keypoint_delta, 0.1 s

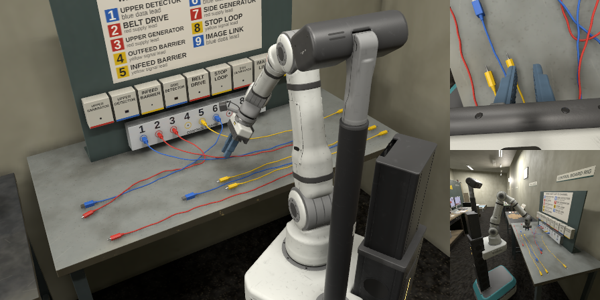R -42 839 1290, -50 86 -11, -21 0 98, 21. Base. Camera 936, -3 54 84, 100 6 0

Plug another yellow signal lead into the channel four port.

R513514494510500487501500484 B500500500
